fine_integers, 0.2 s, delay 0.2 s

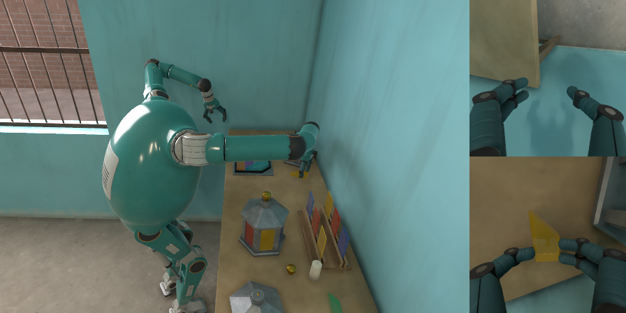R 608 -207 838, 0 0 -100, 82 57 0, 32, tips 0 -26 130, 12 23 131, -12 23 130. L 419 345 932, 34 9 -94, -83 51 -25, 60, tips 0 39 145, 12 -38 147, -12 -38 147. Base. Camera -240 -1026 1627, 42 74 -53, 87 -49 2
60750,-20739,83790,14464,27829,-10,3191,0,-2638,12957,1152,2253,13058,-1151,2273,13041,41938,34549,93195,-14035,24172,-1305,6027,0,3913,14525,1151,-3826,14658,-1152,-3822,14662,0,0,0

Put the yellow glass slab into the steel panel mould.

60750,-20751,84002,14467,27825,10,1700,0,-1839,12555,1152,1552,12758,-1152,1573,12741,41955,34537,93214,-14033,24170,-1308,6014,0,3935,14526,1152,-3866,14636,-1152,-3863,14640,0,-9,-1
